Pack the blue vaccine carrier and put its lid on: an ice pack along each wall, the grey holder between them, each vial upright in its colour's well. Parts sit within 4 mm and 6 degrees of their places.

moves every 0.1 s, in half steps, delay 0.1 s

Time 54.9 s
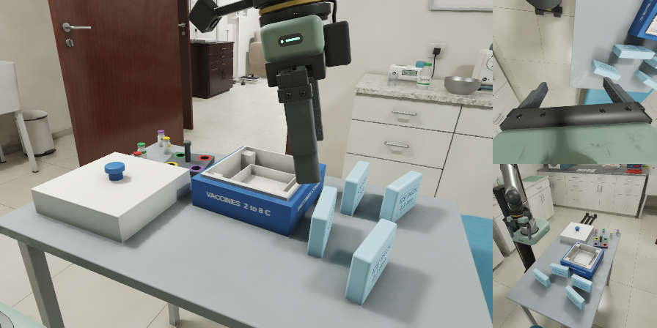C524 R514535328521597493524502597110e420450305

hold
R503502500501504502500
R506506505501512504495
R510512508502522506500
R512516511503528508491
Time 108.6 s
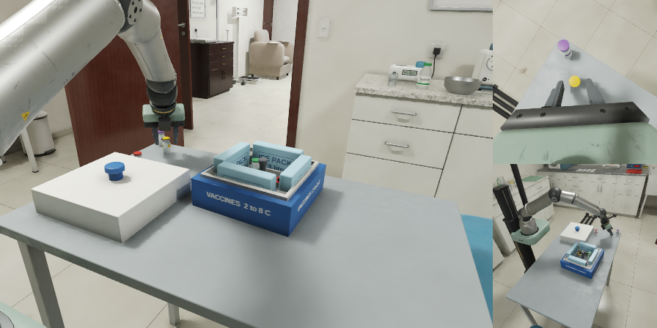C524 R439591486490590543597500523043e447497380

R499514506
R500504503
hold
hold
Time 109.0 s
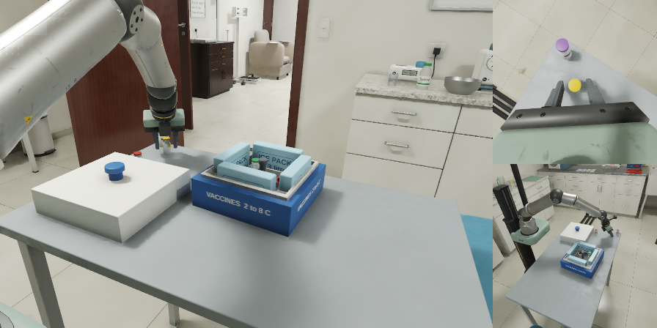C524 R439594488490590543597500522043e447500382

R500500500500500500460
R500500500500500500460
R500500500500500500461
hold
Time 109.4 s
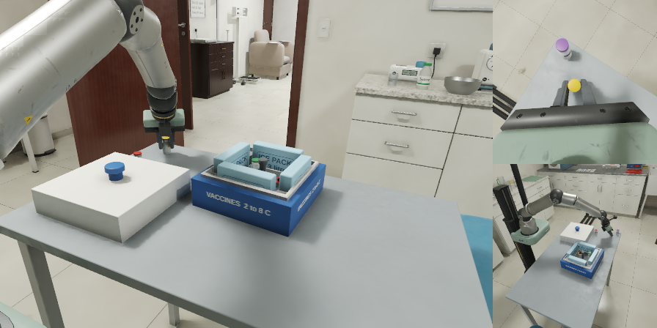C524 R439594487490590543597500522023e447500382

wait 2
R502478496500498500500
R508458490500492500500e521482481
R522450475498482501500
R536458460498472501500
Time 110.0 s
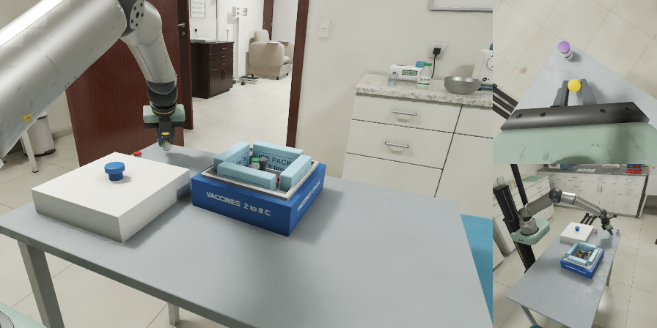C524 R440589486489590543597499525023e448497380

R542464451501466502500
R541470447501464502500
R542474449498464501500
R542474449498464501500
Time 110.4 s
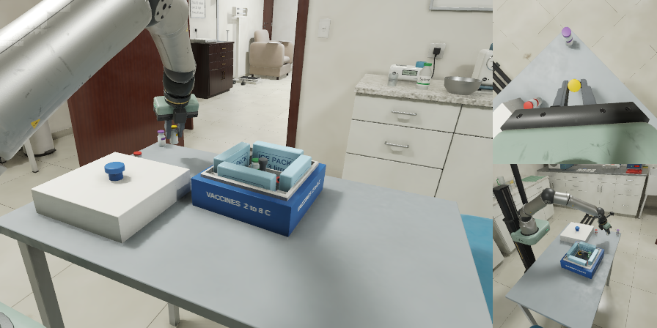C524 R448581476479590539588500548023e462494370

R542476449500464500500
R544476447500464500500
R544476447500464500500
R544476447498466501500
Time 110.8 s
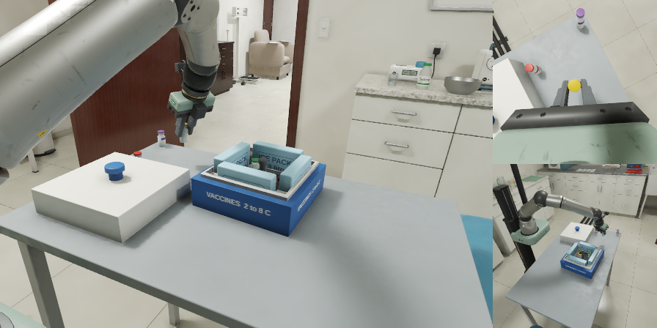C524 R458575465469590532571500570023e473493361

R542476449498466501500
R544476447500464500500
R544474447500464500500
R544474447500464500500
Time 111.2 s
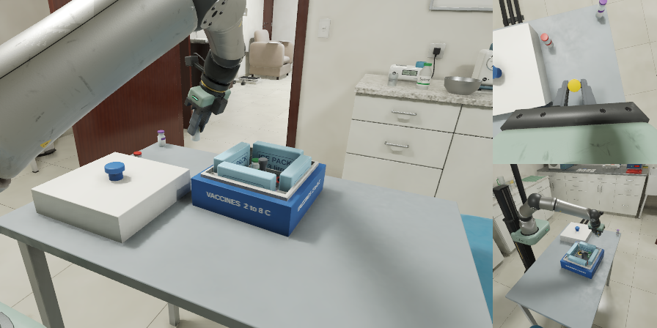C524 R467570453462590522549500587023e480494353

R544476447498464501500
R545474446498466501500
R545476446500464500500
R545476446500464500500
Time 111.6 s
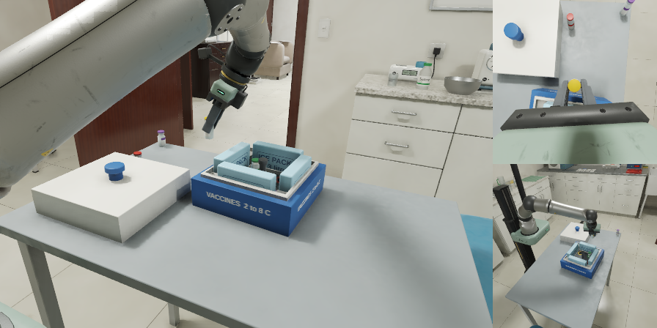C524 R477564441457590511524500597023e485495347

R545480446498464501500
R544486447499464498500
R545502446499466498500e519514485
R544520447500466500500
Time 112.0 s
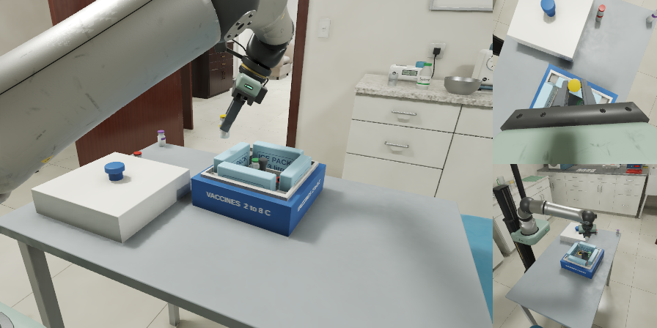C524 R488559428456590499496500600023e488496343

R538552456500472500500
R527578469500478500500
R516580484500488500500
R505566494499496498500
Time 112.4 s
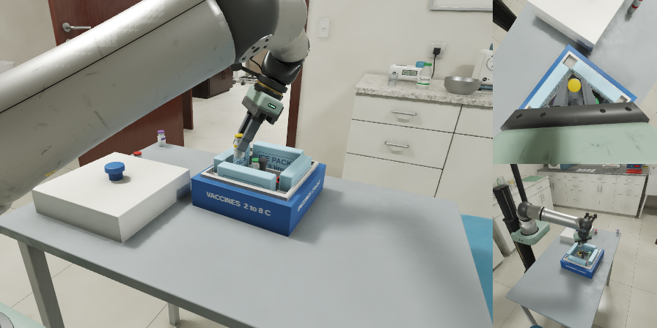C524 R496570419457590489474499597023e493502341

R500546497
R500526500500500500500
R500512500
R500506500
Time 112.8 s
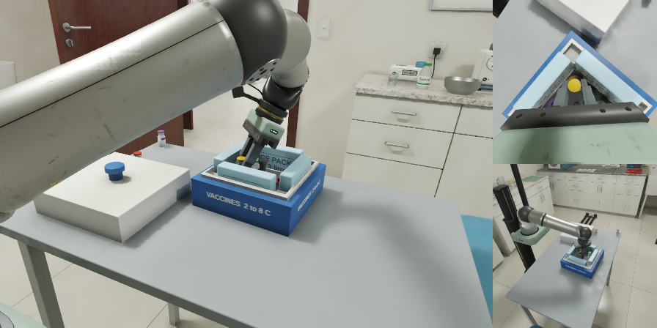C524 R497581418458590488472500596023e495506341

hold
hold
hold
R500510500
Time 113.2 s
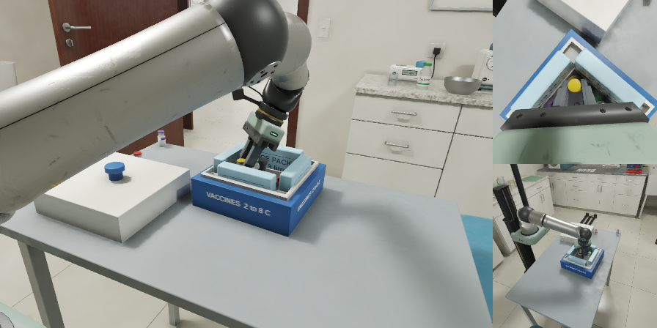C524 R497582418458590488472500596023e495507341

R498520501502502499500
R498524501
R500522500
R500518500
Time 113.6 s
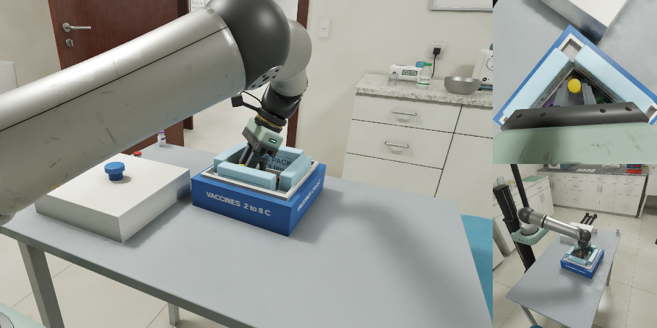C524 R496586418458590489473500596023e496508341

R500512500
R500506500
hold
hold
R500502500500500500510
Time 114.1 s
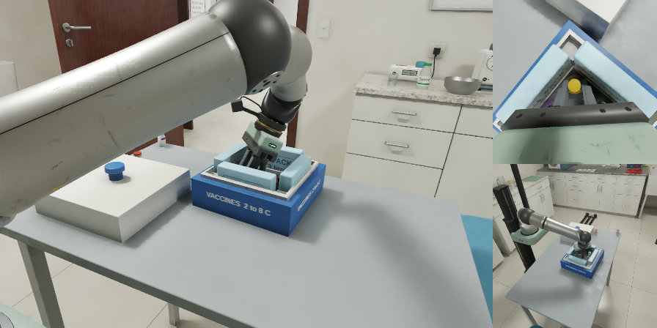C524 R496588418458590489473500596023e496509342

R500502500500500500508
hold
hold
R500486500
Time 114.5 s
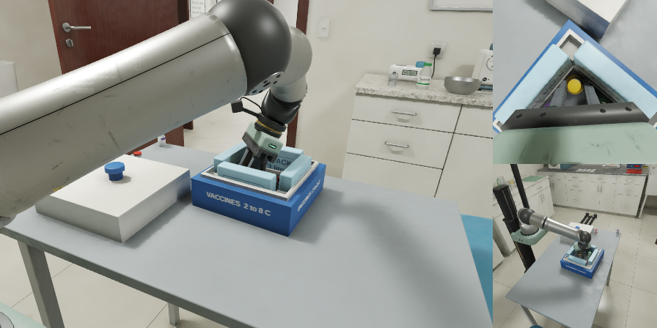C524 R496588418458590489473500596031e496509342

R500464500
R498438501
R496414505500502500500e487468492
R485414518500512500500
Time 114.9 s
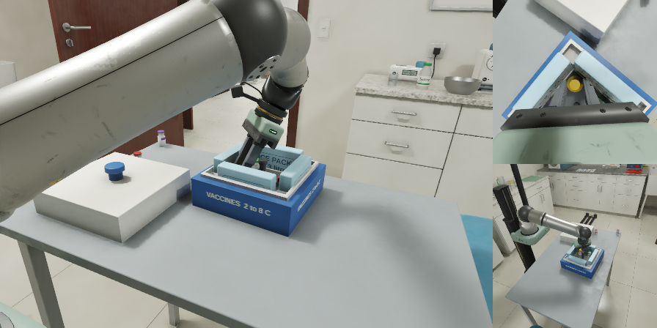C524 R496578418458590489473500596031e495505341

R471434535500526500500
R458464549498532501503
R456490553500536500500
R457504554500538500500
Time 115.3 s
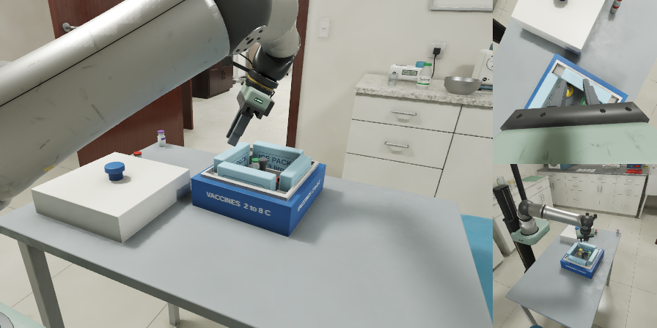C524 R489566427457590497493500600034e491499342

R456508553500536500500
R456514553501536502500
R457514554501538502500
R457512554500538500500
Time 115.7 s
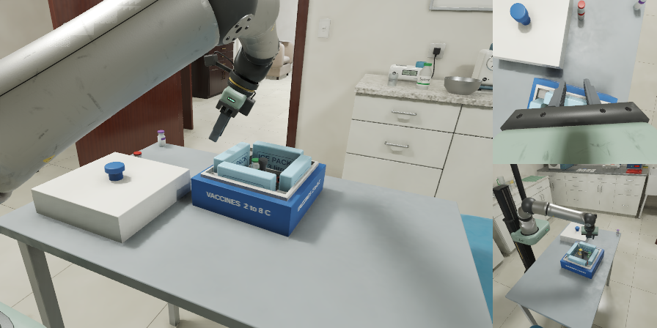C524 R479568439457590510522500598034e487497346

R456512553502536499500
R458510551502536499503
R459512553500536500500
R459512553500536500500
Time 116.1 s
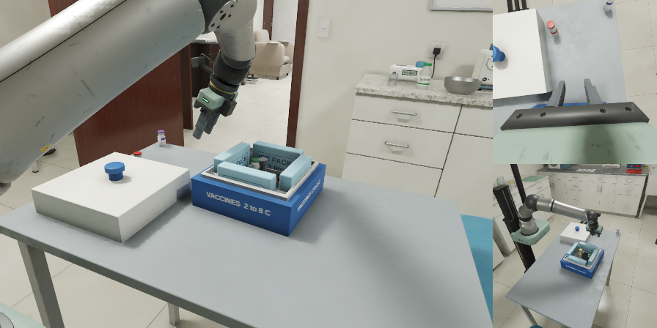C524 R470571451462590521549500587037e482494351

R459512553500538500500
R458512551500538500500
R458512551502536499500
R461512552502536499500
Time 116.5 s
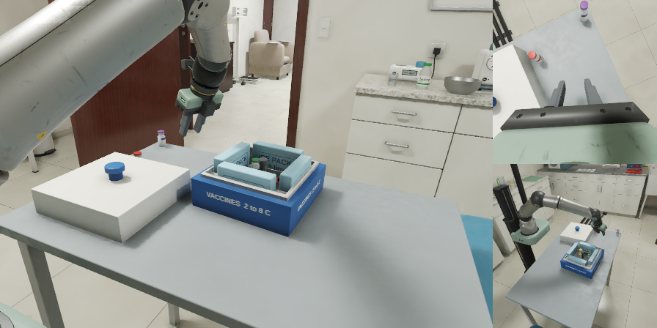C524 R460574463469590531572500570037e474492358

R461512552500536500500
R461512552500536500503
R460512550502538499500
R460512550502538499500
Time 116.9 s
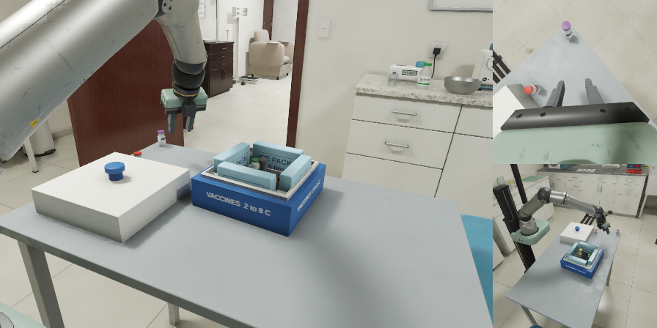C524 R452576474479590538588500547040e464491366

R460510550500536500500
R461512549500536500500
R460512550502536499500
R460512550502536499500
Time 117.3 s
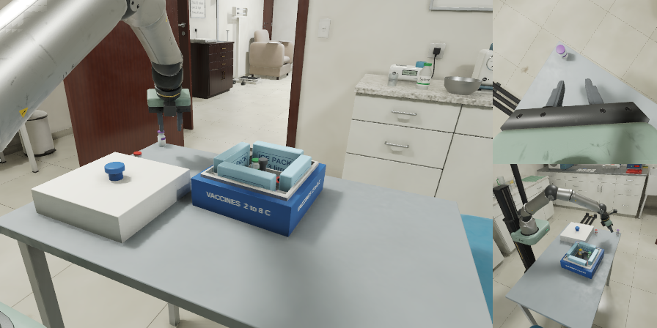C524 R443579486491590543598500520040e450492376

R461512549500538500500e435528540
R465512544500534500503
R469510536500528500500
R476506529502522499500
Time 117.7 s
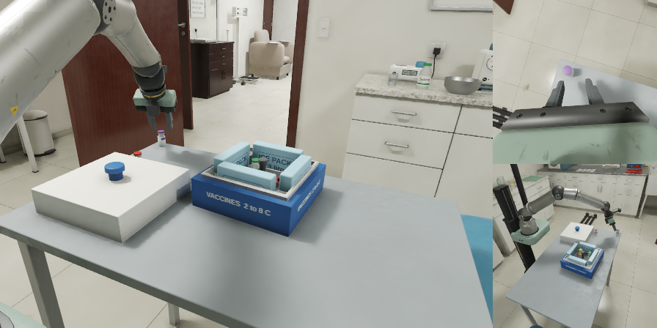C524 R434582496502590544600500494043e436498384

R484506519502514499500
R492502510500508500500
hold
R500500500
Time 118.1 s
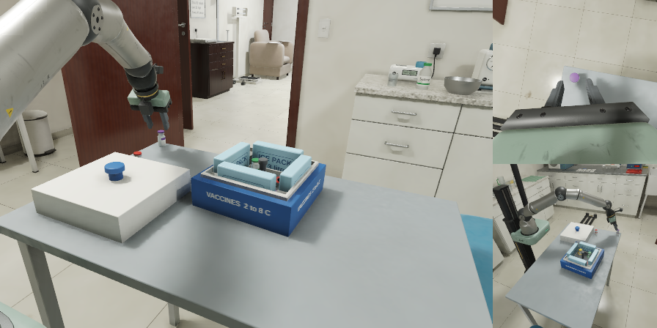C524 R431583500507590543599500484043e429502388

hold
hold
R499522506
R500544510
R500550514
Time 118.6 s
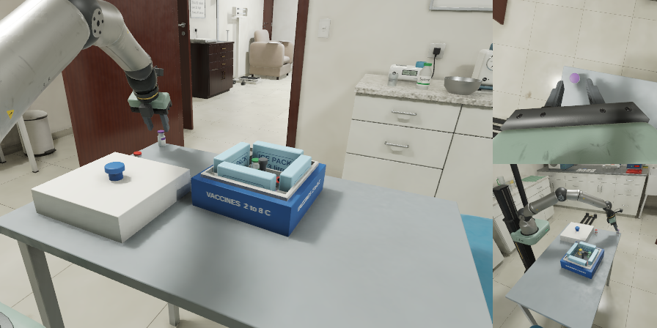C524 R431586500507590543599500484043e429503389

R503540515
R502530510
R501516504
R500504503
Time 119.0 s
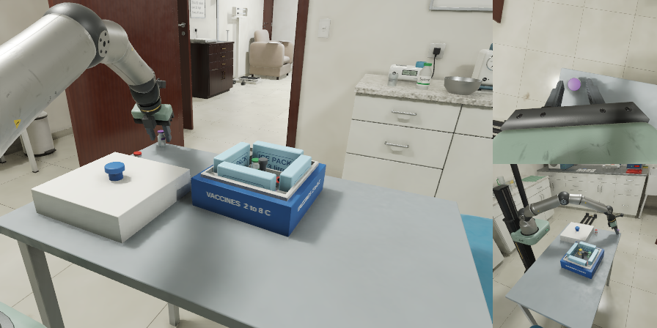C524 R432594503507590543599500484043e428511392

hold
hold
R499500498499500498460
R500500500499500498460
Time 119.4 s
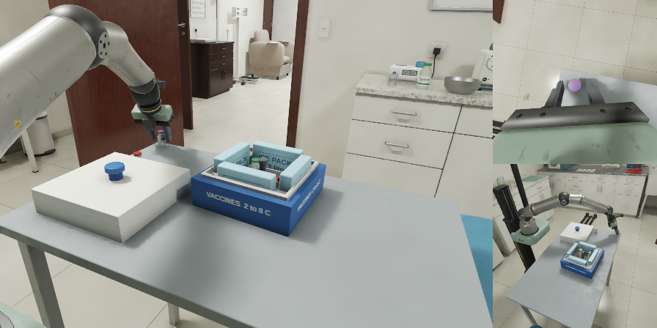C524 R432594503507590543599500484043e428512392

R500500500500500500464
hold
hold
hold
R502478499
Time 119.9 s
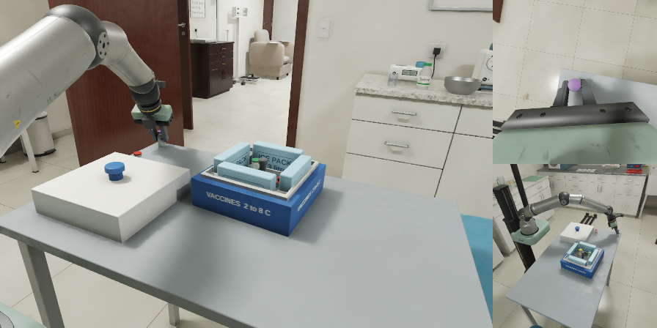C524 R432594503507590543599500484022e428512392

R504452495500504500500
R517434483500516500500
R530434469500526500500
R537450462500532500500
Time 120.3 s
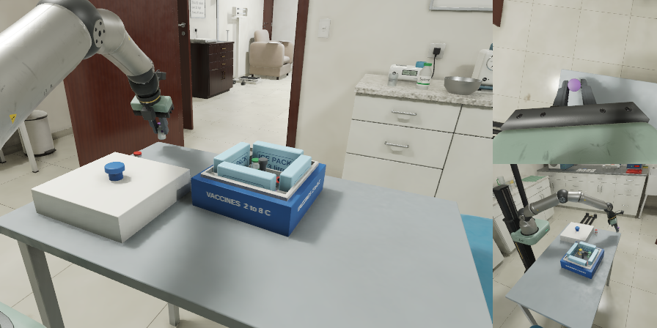C524 R434585501510590543598500478022e428506390

R542468459500536500500
R543482457500536500500
R541486457500536500500
R541490457499538498500
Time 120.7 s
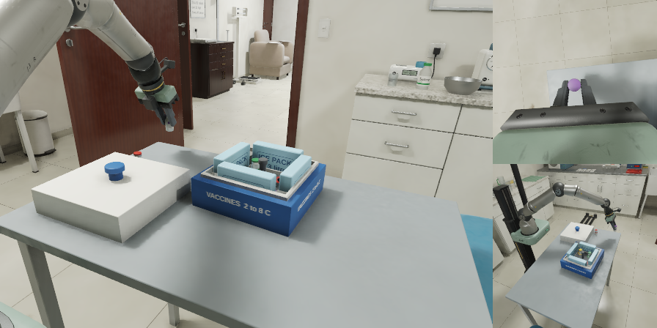C524 R442577492520590539589500454022e425494384

R542490456497538500500
R542488456498536501500
R542488456500536500500
R539488455500536500500
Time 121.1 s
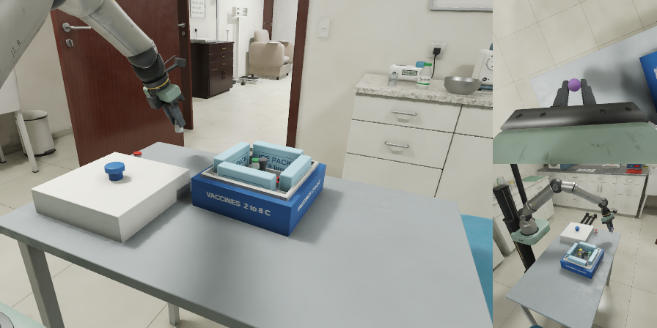C524 R452575482530590531572500430022e422489381

R539490455500536500500
R541490457499536498500
R539490455499536498500
R539488455500538500500
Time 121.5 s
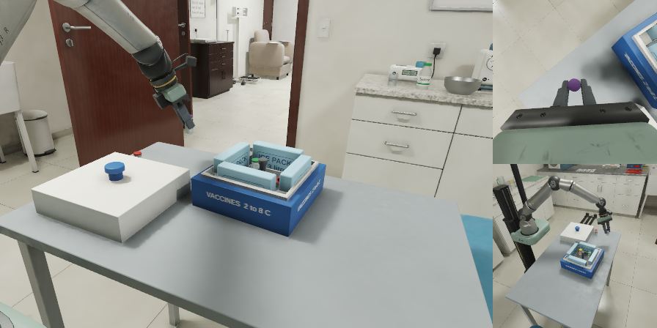C524 R461572472538590522549500413022e420485378

R539488455500538500500
R538490456498536501500
R539490455500536500500
R541490454500536500500
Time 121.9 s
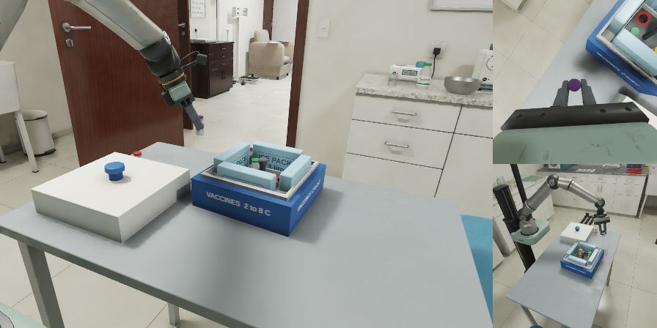C524 R469570462542590510523500403022e420483376

R537490455500536500500
R538488456500536500500
R539488455500536500500
R538488454498536501500e518498497
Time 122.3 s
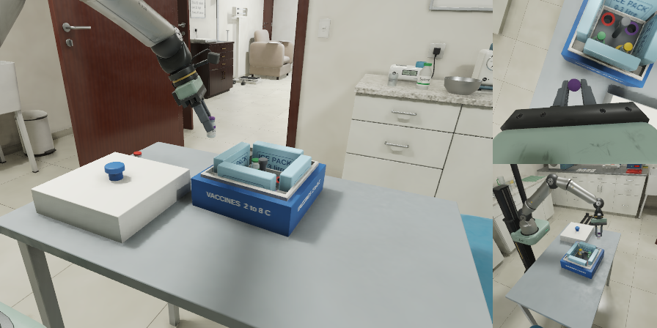C524 R478567452544590498495501400022e421482375

R537490455498536501500e518498497
R537490455500536500500e514500500
R537490455499538498500e514500500
R537488455499538498500e517502500
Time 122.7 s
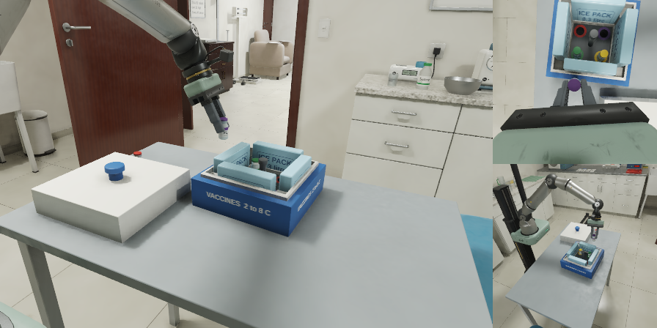C524 R486565442541590486467500406022e424482374

R535490456500536500500
R535490456500536500500
R537488455500536500500
R535490456500536500500
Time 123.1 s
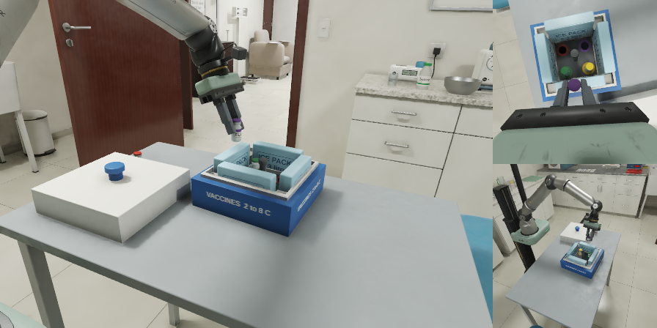C524 R495563432535590474441500419022e428482374

R535490456500536500500
R536494458498536501500
R535500456498536501500
R535510456500536500500
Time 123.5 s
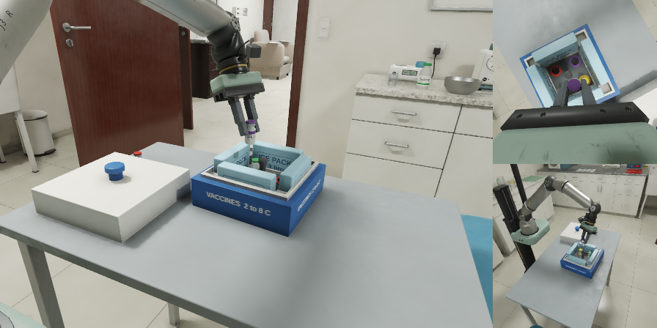C524 R503561422527590465421500439022e433483374

R533520457500536500500
R533544460500534500500
R529566465500530500500
R520572476500520500500
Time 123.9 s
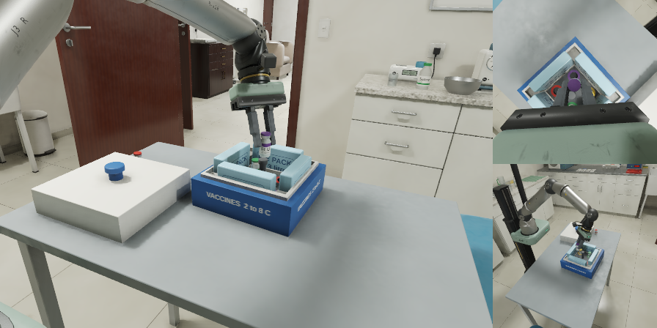C524 R510566412516590459407500463022e439486375

R509566489500510500500
R502548496
R500528500
R500512500502500499500
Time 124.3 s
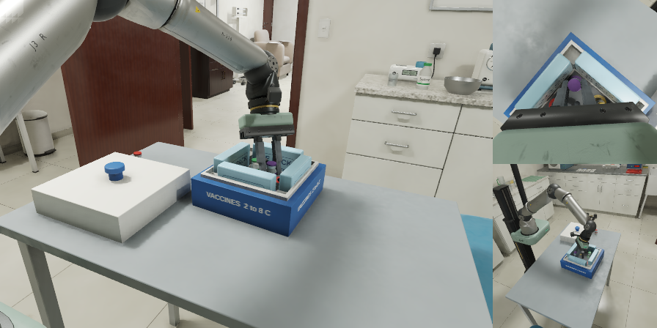C524 R513580409512590458404499473022e443493379

R500506500
hold
hold
hold
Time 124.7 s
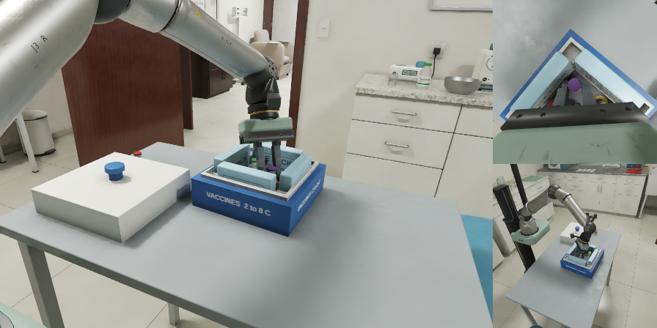C524 R513582409512590458404500473022e443493379

R498510501
R498520501
R498522501
R500520500
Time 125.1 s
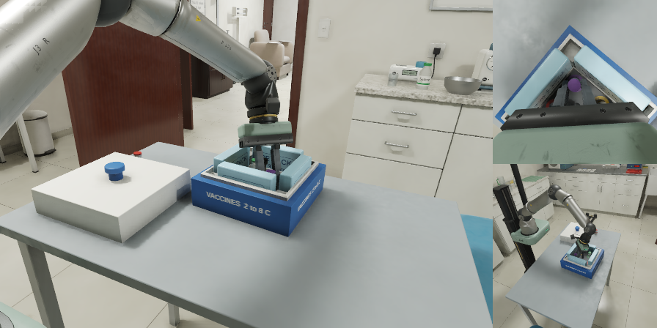C524 R513585409512590458404500473022e443494380

R500518500
R500514500
hold
hold
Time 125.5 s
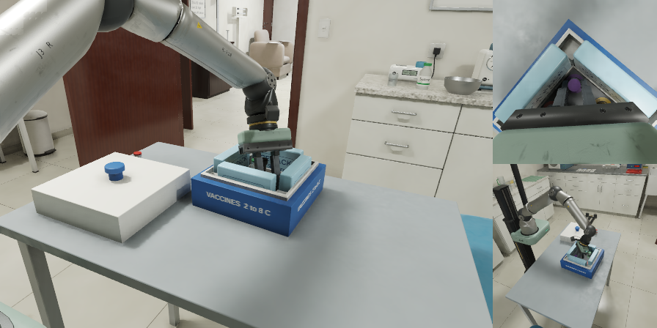C524 R513588409512590458404500473022e444496381

R500500500500500500510
R500500500500500500508
hold
hold
R500498500500498500500
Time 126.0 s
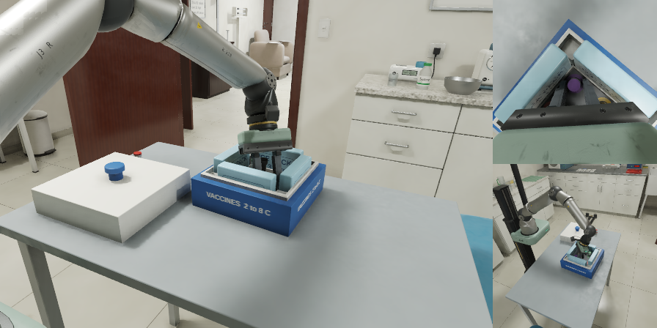C524 R513588409512590458404500473030e444496381

R501486502500492500500
R501470502500484500500
R501456502501474502500
R501446502500468500500
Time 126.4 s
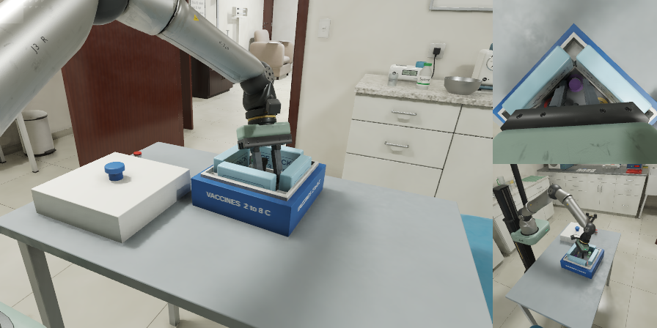C524 R513584409516590460407500464030e442493380

R498444504500466500500
R493448507500464500500
R489456508498464501500
R485462510500464500500
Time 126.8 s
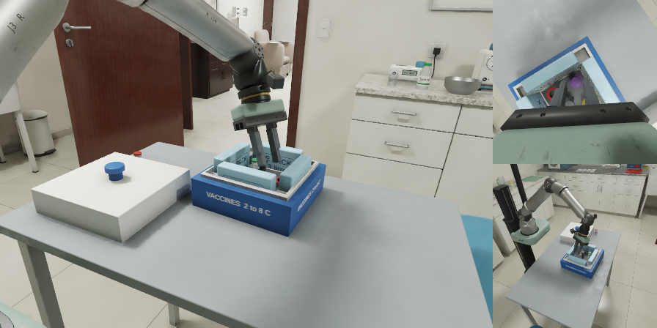C524 R512572410526590466420500440030e438484374

R479468512500464500500
R473474514500464500503
R468482520500464500500
R463488521500464500500
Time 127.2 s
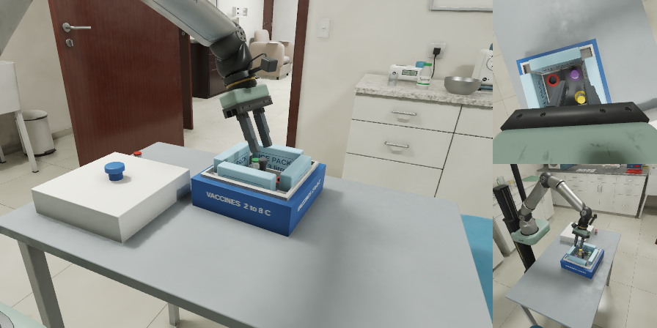C524 R507565414534590474440500420033e432476368

R457494523500464500500
R453500523500464500500
R448508527500464500500
R446512528500464500500
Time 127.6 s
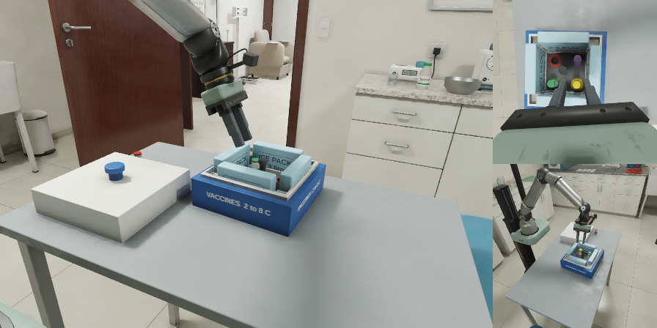C524 R497564419540590485465500406033e427471363

R443516527500464500500
R442514529500464500503
R442514529500464500500
R440516530501464502500
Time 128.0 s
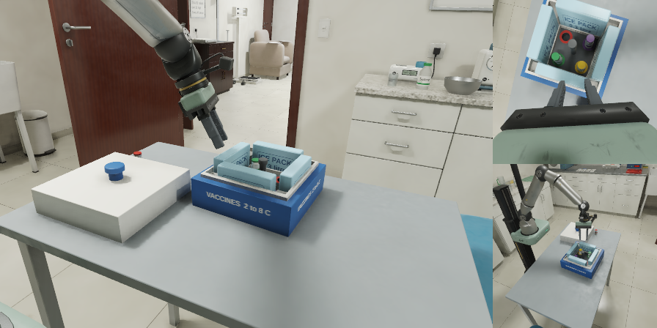C524 R484568425543590497493500400036e422468360

R442516529501464502500
R442516529500464500500
R440514530500464500500
R440514530500464500500
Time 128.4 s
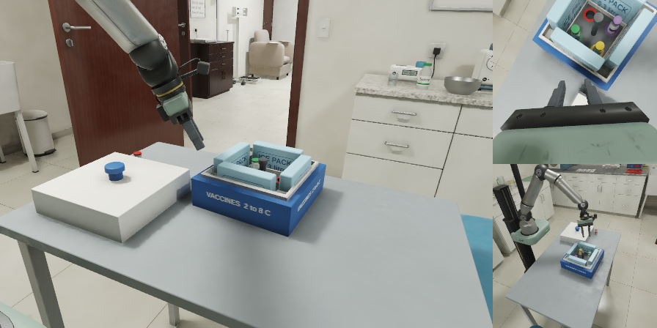C524 R471571432542590509521500402036e418467358

R442516529500464500500
R439516528500464500503
R439514528501464502500
R439514528500464503500
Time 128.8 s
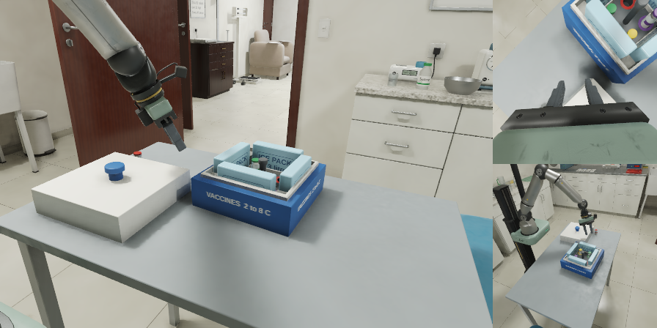C524 R457575438538590520547500412039e416467357

R441516527498464501500
R439516528500464500500
R436516528500464500500
R439516528500464500500
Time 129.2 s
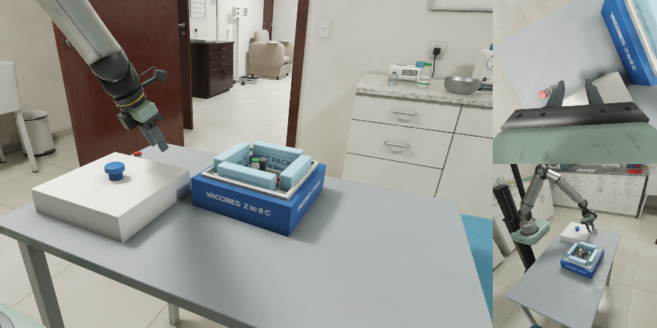C524 R444578444531591529570500429039e415467358

R439516528501464502500
R442514526501464502500
R451512520500470500500
R463510516500478500503
